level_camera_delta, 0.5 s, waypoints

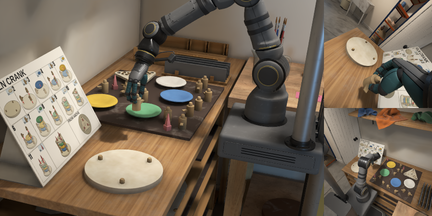R -44 585 1467, 0 100 1, -53 0 -85, 21, tips 13 22 104, 19 55 105, 4 54 105. Base. Camera 1589, 2 39 92, 100 -6 0

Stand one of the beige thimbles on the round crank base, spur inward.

R491520291500440500485t502517495i498488496m500496498 B500500500
